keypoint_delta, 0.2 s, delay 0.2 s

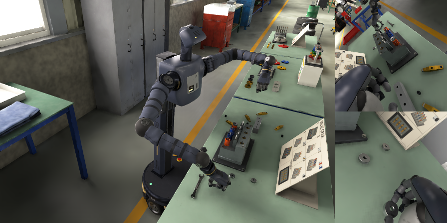R 279 947 816, 0 100 0, 100 0 -6, 14, tips 17 26 106, 18 66 108, 6 44 69, -10 40 61, -21 40 55. L 647 735 1480, -1 100 0, 47 0 88, 11, tips 18 -29 106, 17 -66 108, 7 -44 74, -9 -41 66, -21 -39 59. Base. Camera 1823, 1 53 85, 100 -3 0

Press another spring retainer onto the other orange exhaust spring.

R525452574515500507484500496t500502498i501495498m500500497r500501496l500500498 L500500501502500503498500495t500500500i499500500m500500500r500500500l500500500 B500500500
